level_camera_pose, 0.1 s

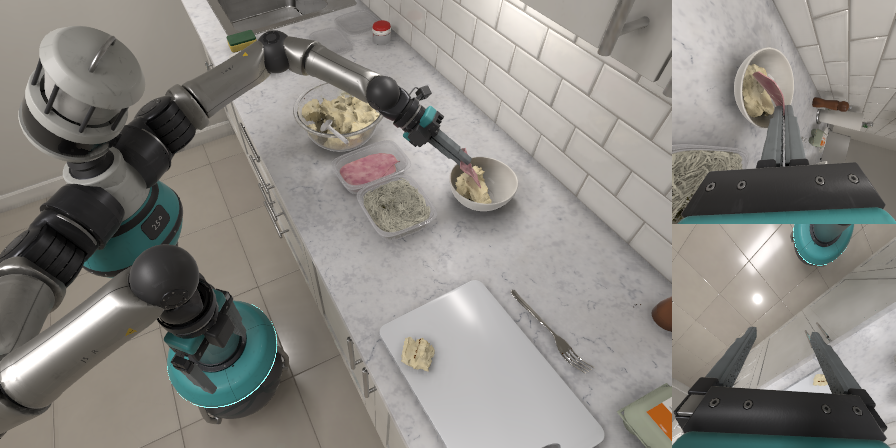R -213 619 245, 0 100 0, 35 0 94, 80. L 226 688 698, 75 57 -33, 53 -82 -22, 2. Camera 812, -6 79 62, 100 8 0
R447655311500600500535500594080 L556672425575557467553418478002

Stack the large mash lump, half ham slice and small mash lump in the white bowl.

L562671421579557477555418484000
